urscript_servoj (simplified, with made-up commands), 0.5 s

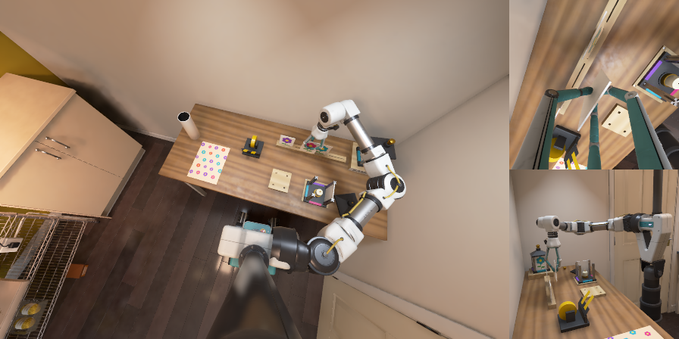R joints 84 46 -73 84 -97 100 43, 582 -219 998, 1 1 -100, -100 10 0, 0, tips 0 -9 199, 4 3 199, -5 3 199. Torso joints 372. Base. Camera 56 3 1871, 35 7 -93, 19 -98 0
servoj([1.4648, 0.7993, -1.2795, 1.4724, -1.6848, 1.7434, 0.7449])
rq_move(254)
set_thumb([0.000, -0.009, 0.199])
set_index([0.004, 0.003, 0.199])
set_middle([-0.005, 0.003, 0.199])
set_torso([0.372])
set_base([0.000, 0.000, 0.0000])

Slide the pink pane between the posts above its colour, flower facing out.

servoj([1.4733, 1.0794, -1.1854, 1.8499, -1.5268, 1.8173, 0.8656])
set_thumb([0.000, 0.000, 0.196])
set_index([-0.005, -0.005, 0.195])
set_middle([0.004, -0.003, 0.195])
